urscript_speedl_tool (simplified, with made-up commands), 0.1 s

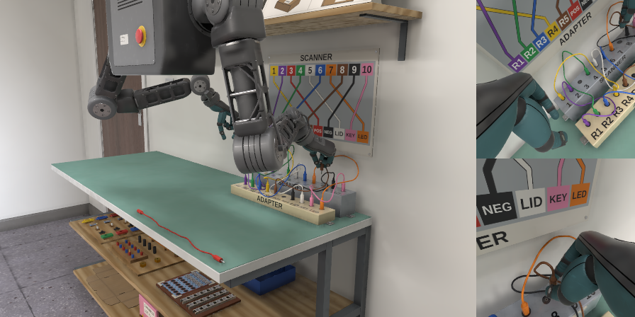R 285 291 1315, 11 85 51, 99 -2 -17, 1, tips 15 35 124, 16 56 126, 6 45 63, -10 43 56. L -35 219 1489, 0 100 0, -92 0 -40, 12, tips 15 -28 124, 15 -66 125, 6 -43 74, -10 -40 66. Base. Camera 444, 0 20 98, 100 0 0

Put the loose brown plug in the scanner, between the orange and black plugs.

right: speedl(in_tool([-0.012, 0.021, 0.075, -0.02, 0.16, 0.10]), a=5)
right: rq_move(255)
right: set_thumb([0.000, 0.000, 0.000])
right: set_index([0.000, 0.000, 0.000])
right: set_middle([0.000, 0.000, 0.000])
right: set_ring([0.000, 0.000, 0.000])
left: speedl(in_tool([0.000, 0.000, 0.000, 0.00, 0.00, 0.00]), a=5)
left: rq_move(224)
left: set_thumb([0.000, 0.000, 0.000])
left: set_index([0.000, 0.000, 0.000])
left: set_middle([0.000, 0.000, 0.000])
left: set_ring([0.000, 0.000, 0.000])
set_base([0.000, 0.000, 0.00])
